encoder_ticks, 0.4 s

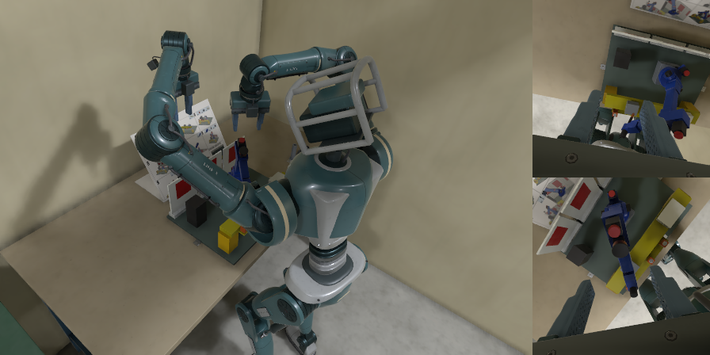R joints 146 -2 -96 84 -46 95 109, 315 75 461, 19 -10 -98, -45 -89 0, 64. L joints 142 36 -112 78 -52 109 54, 441 230 488, 0 0 -100, 25 -97 0, 44. Torso joints 413. Base. Camera -382 635 1029, 55 -52 -65, -63 -77 9
3705,2030,961,2999,1528,3128,3286,64,3662,2461,769,2941,1454,3287,2667,44,413,0,0,2048

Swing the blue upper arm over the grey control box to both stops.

3711,2027,966,2978,1533,3146,3277,64,3662,2461,769,2941,1454,3287,2667,44,413,0,0,2048
